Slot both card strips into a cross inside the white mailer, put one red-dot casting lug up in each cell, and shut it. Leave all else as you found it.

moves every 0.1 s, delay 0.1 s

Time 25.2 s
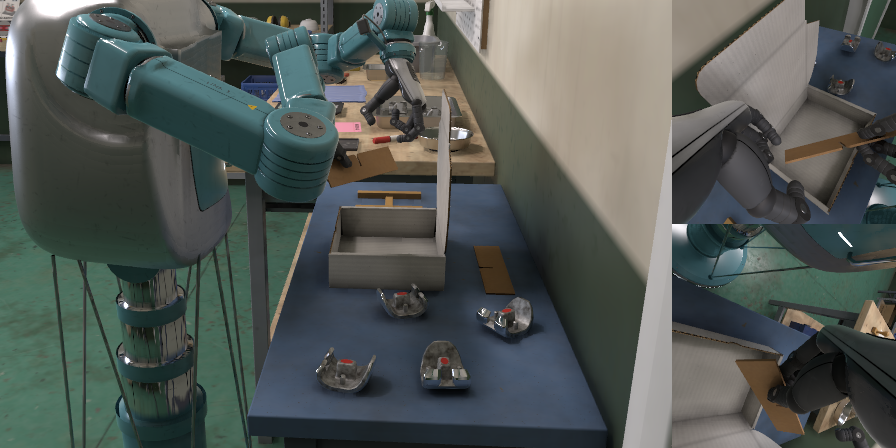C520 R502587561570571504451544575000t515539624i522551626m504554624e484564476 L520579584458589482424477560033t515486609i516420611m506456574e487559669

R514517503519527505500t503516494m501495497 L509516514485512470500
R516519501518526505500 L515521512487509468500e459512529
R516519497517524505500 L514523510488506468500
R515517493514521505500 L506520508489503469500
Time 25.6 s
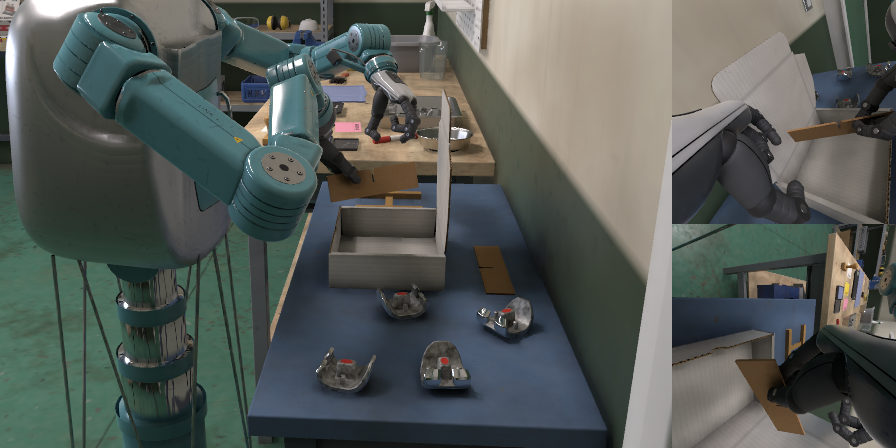C520 R508595562564577498483517597000t516539624i522551626m505553624e475576473 L526586589497594466435524572033t515486609i516420611m506456574e470564682

R513514491511518505500 L498515505491501472500
R511511491509514505500 L493510502492500477500
R507508493506509503500 L493506500494500485500
L496503500497500493500
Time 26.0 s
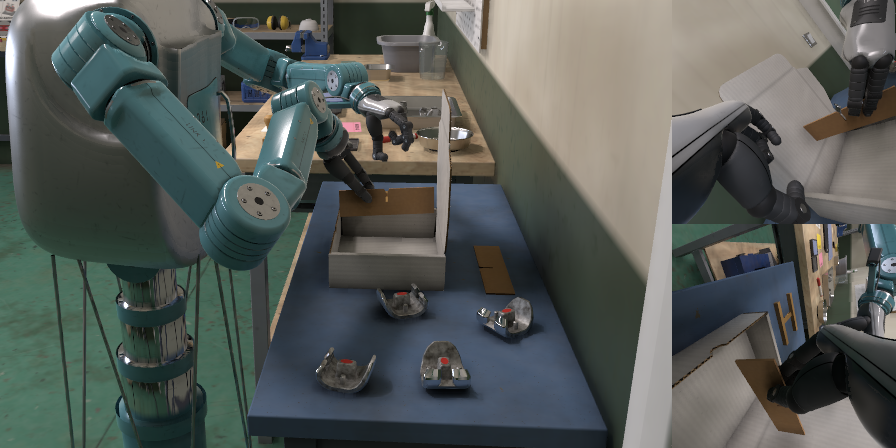C520 R513600558557582495507501600000t516539624i522551626m505553624e469581470 L526592591530584454451554568033t515486609i516420611m506456574e457567687

R501501499
R500500500500500500500
hold
R500506501502502500500
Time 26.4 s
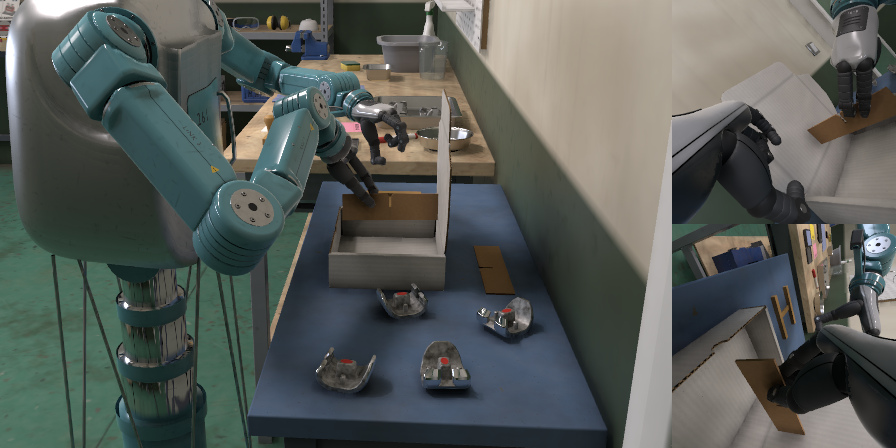C520 R513601558557582495509500600000t516539624i522551626m505553624e468582470 L526592591533582453453557567033t515486609i516420611m506456574e457567687

R500515501507504500500
R499523501508505501500
R498526500
R499528500
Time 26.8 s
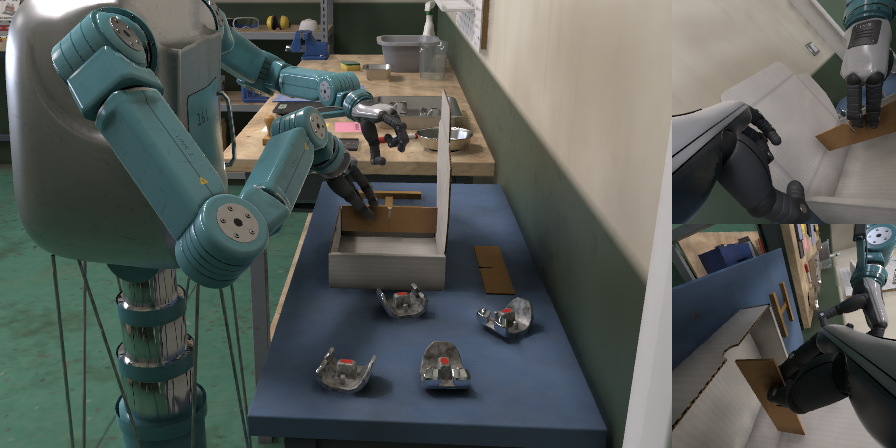C520 R513609558556583499514492599000t516539624i522551626m505553624e461587469 L526592590532582453453557567033t515486609i516420611m506456574e457567687

R500527500
R500523500
R500518500
R500511500
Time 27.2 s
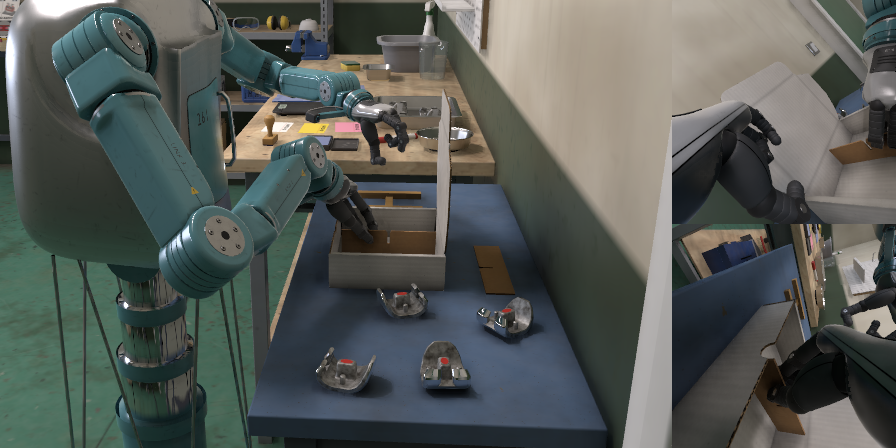C520 R513619558556583499514492599000t516539624i522551626m505553624e457590469 L526592590532582453453557567033t515486609i516420611m506456574e457567687

hold
R500502500500500500500
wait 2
Lt504498501i499497501m500500501
Lt527485504i500481505m499501515
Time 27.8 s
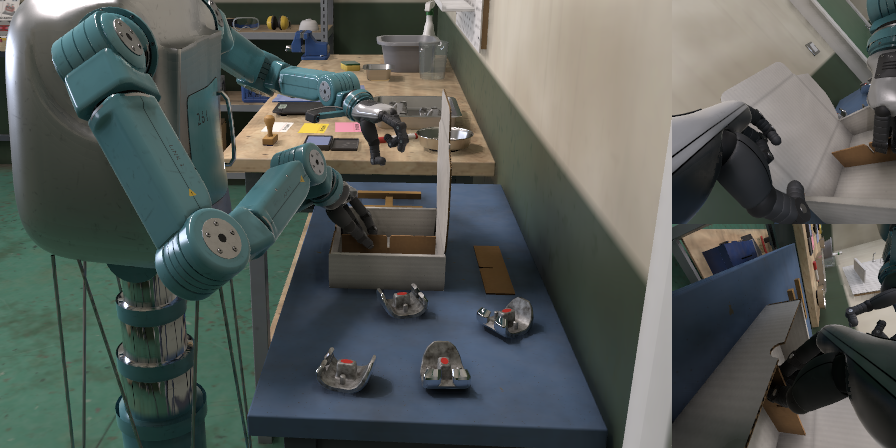C520 R513620558557582499514492599000t515539624i522551626m505553624e457590469 L526592590532582453453557567033t516486609i516419611m506456574e457567687

Lt547464497i503462503m497471545
Lt549444482i509449489m497418543
Lt525435467i508461484m499399512
Lt498443465i508480487m501426485
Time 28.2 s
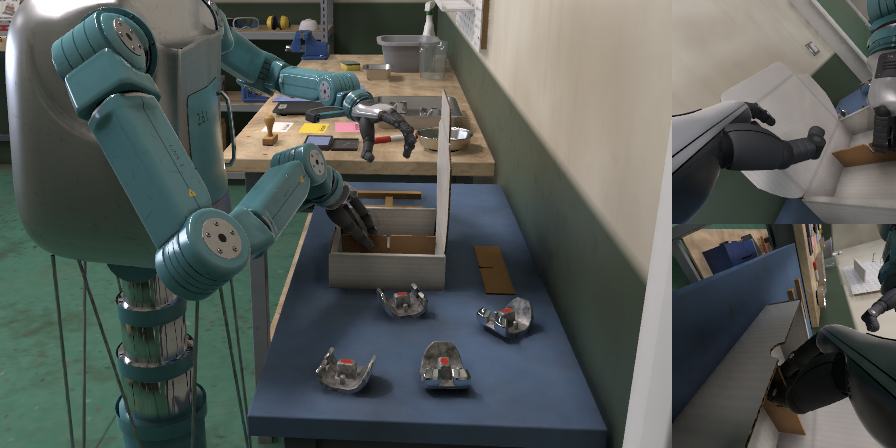C520 R513620558557582499514492599000t515539624i522551626m505553624e457590469 L526592590532582453453557567043t574432596i522366605m503383624e457567687

Rt504516494m500495498 Lt484465478i504493493m501469482
Lt488487493i503499499m501493495
Lt492501506i502505506m500524514
Lt491511514i502518515m500580513
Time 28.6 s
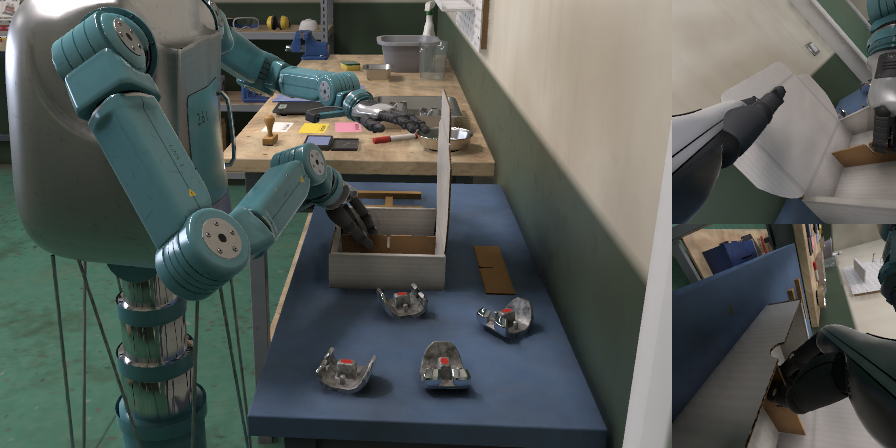C520 R513620558557582499514492599000t515539624i522551626m505553624e457590469 L526592590532582453453557567024t560399576i527361601m504359613e457567687

Lt484517517i502524517m501602472
Lt477518514i502518512m501574444
Lt481510506m501527451
Lt490506501i500507504
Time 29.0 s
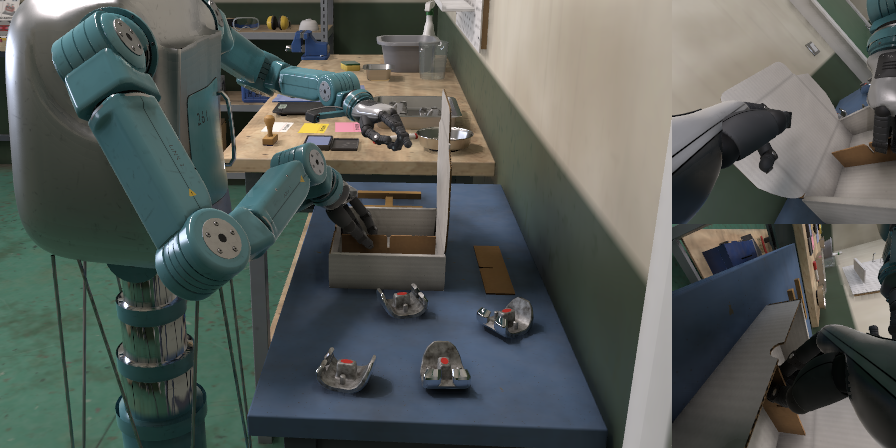C520 R513620558557582499514492599000t516539624i522551626m505553624e457590469 L526592590532582453453557567000t536418594i529384618m505461574e457567687

Lt497502499i499506503m500500493
Lt500503501m500499494
R500500500500500500500 Lt500503501
Li500501500
